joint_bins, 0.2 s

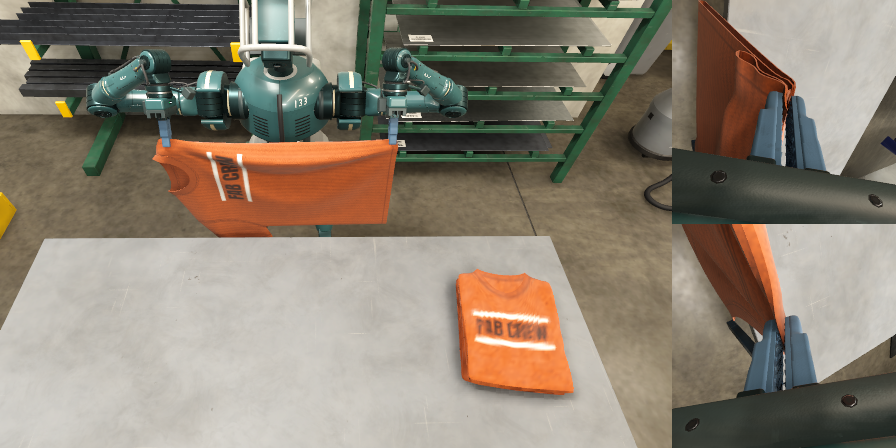R joints 113 83 -52 138 114 -111 -31, 279 -306 1160, 49 1 -87, 87 0 49, 4. L joints 115 83 -53 134 113 -113 -35, 284 320 1173, 49 0 -87, 87 0 49, 5. Torso joints 355. Base. Camera 1213 110 1974, -62 4 -79, 3 100 3

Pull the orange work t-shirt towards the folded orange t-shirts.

116 125 119 123 118 133 122 0 117 127 120 125 120 133 124 16 128 128 128 128
